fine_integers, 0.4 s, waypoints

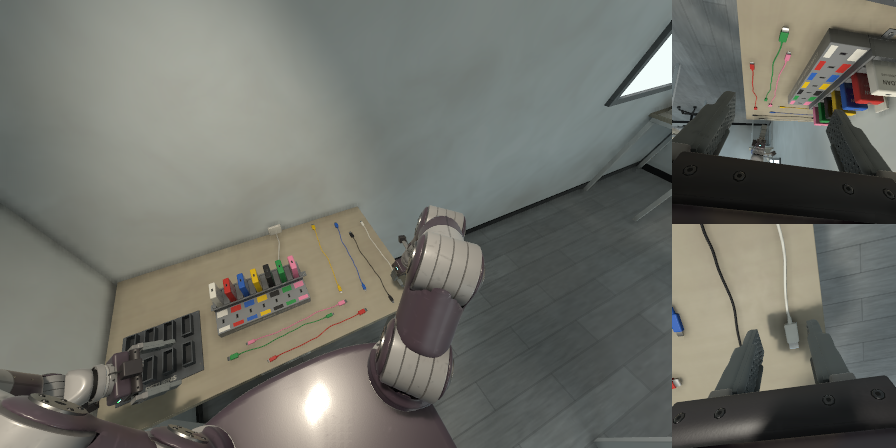R 371 -457 54, 18 0 -98, -1 -100 0, 46. L 322 301 194, 16 -66 -73, 99 8 13, 94. Base. Camera 15 -32 915, 61 -26 -75, -39 -92 0
37065,-45696,5352,31289,-99,2767,4586,32170,30090,19372,17121,17649,-5243,9400,0,0,0

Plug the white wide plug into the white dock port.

37107,-45594,4560,31309,174,2752,4586,32100,30086,19315,17107,17665,-5258,9400,-7,-16,-4
